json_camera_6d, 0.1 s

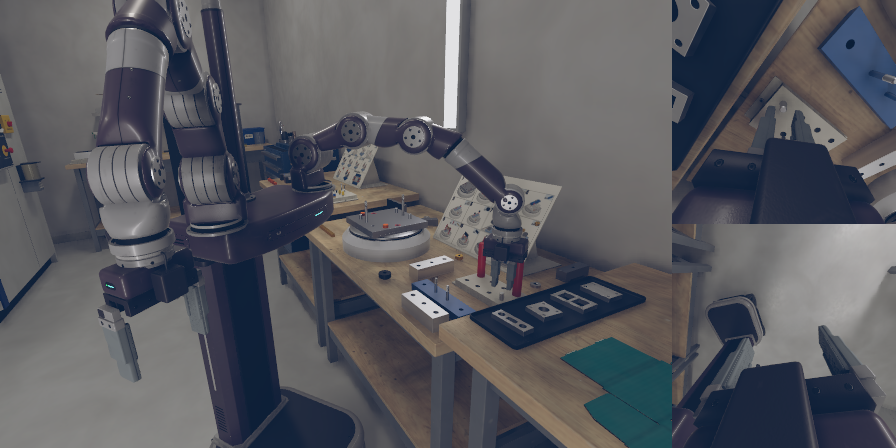R -219 157 487, 6 95 30, -50 29 -81, 94. L 432 152 971, 6 95 31, -79 -14 60, 26. Base. Camera 537, -6 -95 -30
{"right": {"position": [-0.219, 0.157, 0.487], "rotation": [0.862, 0.102, -0.496, -0.502, 0.293, -0.813], "gripper": 0.094}, "left": {"position": [0.432, 0.152, 0.971], "rotation": [-0.612, 0.278, -0.740, -0.788, -0.144, 0.598], "gripper": 0.026}, "base": [0.000, 0.000, 0.000]}

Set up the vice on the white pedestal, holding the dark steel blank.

{"right": {"position": [-0.219, 0.157, 0.487], "rotation": [0.862, 0.101, -0.496, -0.502, 0.293, -0.814], "gripper": 0.094}, "left": {"position": [0.433, 0.155, 0.972], "rotation": [-0.612, 0.279, -0.740, -0.788, -0.140, 0.599], "gripper": 0.026}, "base": [0.000, 0.000, 0.000]}
